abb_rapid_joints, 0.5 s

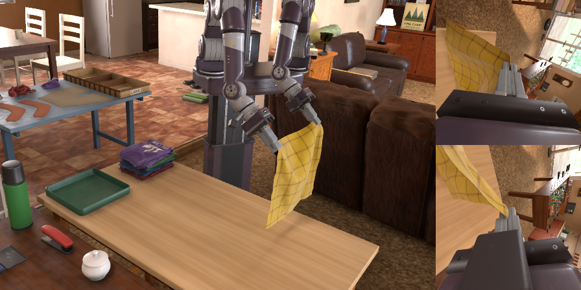R joints 10 30 36 96 -58 -36 -67, 555 -161 1184, 63 40 -66, 57 33 75, 5. L joints -42 -2 72 92 90 -45 -114, 405 89 1190, 64 38 -67, 57 35 74, 2. Torso joints 982. Base. Camera 1591 -795 1711, -84 36 -40, 37 93 5
T_ROB_R: MoveAbsJ [9.7,29.7,35.6,95.8,-58.2,-36.1,-67.0], vmax, fine, tool0;
T_ROB_R: g_MoveTo 5.0;
T_ROB_L: MoveAbsJ [-42.5,-2.0,71.9,91.9,90.4,-45.4,-114.3], vmax, fine, tool0;
T_ROB_L: g_MoveTo 1.8;
Set_torso [982.2];
Set_base [0.0,0.0,0.0];

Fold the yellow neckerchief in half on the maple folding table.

T_ROB_R: MoveAbsJ [11.1,30.4,34.6,95.6,-61.0,-36.4,-65.8], vmax, fine, tool0;
T_ROB_R: g_MoveTo 0.0;
T_ROB_L: MoveAbsJ [-43.7,-2.3,72.0,92.5,91.2,-46.0,-113.6], vmax, fine, tool0;
T_ROB_L: g_MoveTo 0.0;
